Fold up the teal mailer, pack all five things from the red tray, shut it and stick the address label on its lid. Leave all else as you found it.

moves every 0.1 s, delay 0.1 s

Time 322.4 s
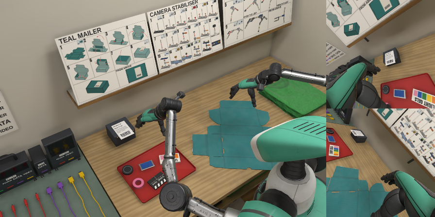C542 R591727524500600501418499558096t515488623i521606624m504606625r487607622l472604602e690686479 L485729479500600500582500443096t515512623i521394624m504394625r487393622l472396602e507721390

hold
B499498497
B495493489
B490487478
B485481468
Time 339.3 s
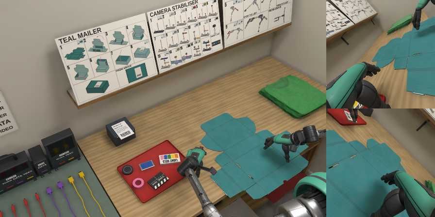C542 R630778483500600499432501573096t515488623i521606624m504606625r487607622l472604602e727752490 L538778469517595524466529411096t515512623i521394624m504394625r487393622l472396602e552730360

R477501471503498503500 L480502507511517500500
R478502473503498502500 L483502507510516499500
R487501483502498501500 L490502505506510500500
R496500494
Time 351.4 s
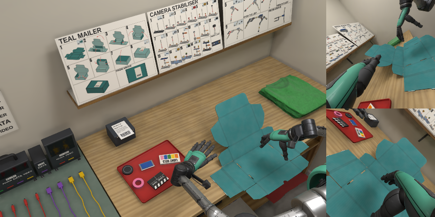C542 R620758471503600496429505571096t515488623i521606624m504606625r487607622l472604602e711745473 L537758451522590536452543423029t556396574i527358599m505347602r482355597l461380588e556706350

R500501500 Le503509500
hold
L500498501
hold
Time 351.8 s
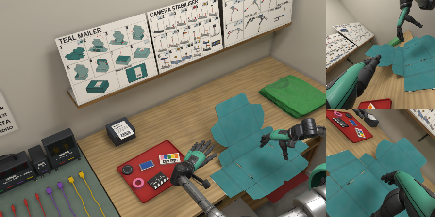C542 R620758471504600496429505570096t515488623i521606624m504606625r487607622l472604602e712745469 L537758451522590536452543423029t556396574i527358599m505347602r482355597l461380588e557710350

B498500503
B491501514
B482502531
B475502542
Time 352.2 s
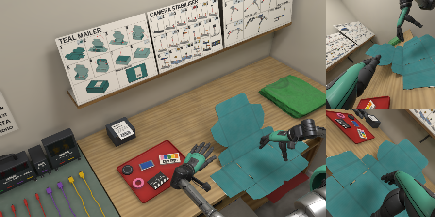C542 R618759468504600495427506568096t515488623i521606624m504606625r487607622l472604602e711745469 L536759445521591536454542422029t556396574i527358599m505347602r482355597l461380588e558709346

B474502543
B480502533
B491501515
hold
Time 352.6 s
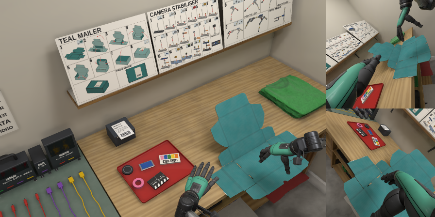C542 R614757450504600497420505560096t515488623i521606624m504606625r487607622l472604602e705745463 L535758418517590540463543418029t556396574i527358599m505347602r482355597l461380588e568709323

hold
hold
hold
hold
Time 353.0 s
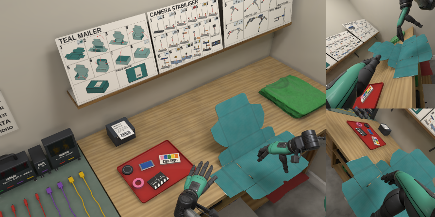C542 R614758453504600496420506560096t515488623i521606624m504606625r487607622l472604602e705745463 L534759421517591539463542417029t556396574i527358599m505347602r482355597l461380588e568709323

hold
hold
Li500499498
Lt505503501i500501501
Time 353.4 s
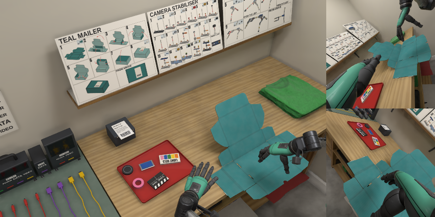C542 R614758452504600496420505560096t515488623i521606624m504606625r487607622l472604602e705745462 L535758420517590539463543418029t556396574i527358599m505347602r482355597l461380588e569709322

Lt518519511i498510510m499507507r501503503
Lt521548530i496522518m499522517r502512511l502500500
Lt499576544i495530520m499538521r503520516l506507507
Lt457591540i496522513r504526517l508510510
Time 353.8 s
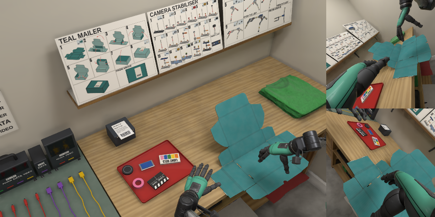C542 R614758452504600497420505560096t515488623i521606624m504606625r487607622l472604602e705745462 L535758420517590539463543418041t576423592i524373613m504360614r484362604l462381590e569709322

Lt444573523i498515507m500522507r503526514l508512510
Lt454544505m500513502l506508506
Lt479520497m500508501r501510504l503504503
Ll501503502
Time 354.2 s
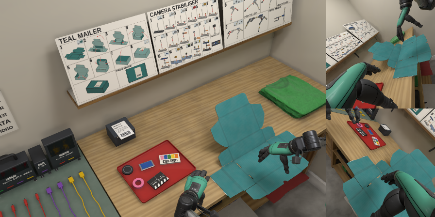C542 R614758452504600496420505560096t515488623i521606624m504606625r487607622l472604602e705745462 L534758420517590539463543418096t522507625i521396625m504391625r487390621l471394601e568709322

Lt495503499l501501501e502507500
Li500497499e505518501
Le508526502
Le509530505
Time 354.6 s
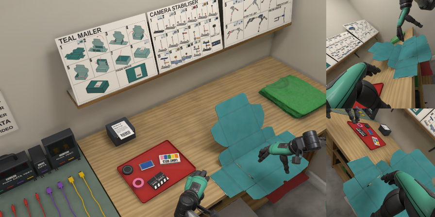C542 R614758452504600496420505560096t515488623i521606624m504606625r487607622l472604602e705745462 L535758420517590539463543418096t516512623i521396625m504393625r487393621l472395602e569713323

Le511532508
Le511532511
Le512532515
Le512531518
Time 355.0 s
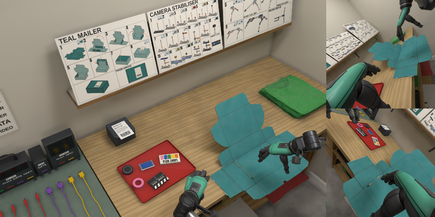C542 R614758452504600497420505560096t515488623i521606624m504606625r487607622l472604602e705745462 L535758420517590539463543418096t515512623i521395624m504393625r487393621l472396602e574726326

Le512527519
hold
hold
hold
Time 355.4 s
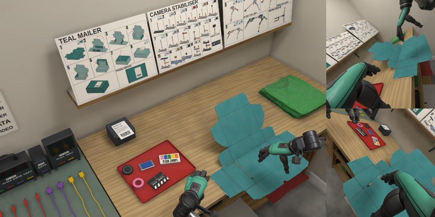C542 R614758452504600496420505560096t515488623i521606624m504606625r487607622l472604602e705745462 L535758420517590539463543418096t515512623i521395624m504393625r487393621l472396602e578737332

R502503509500492500500 L521502501502499500500t500496501i500504501m500505500r500505500l500503502
R505507519500484500500 L543504503503498499500t500490501i500510501m500510500r500511500l500507504
R507509524500480501500 L553505504503497498500t500489501i500512501m500512500r500513500l500509505
R507509524500480501500 L553504504504497498500t500487500m500512500r500513500l501509504
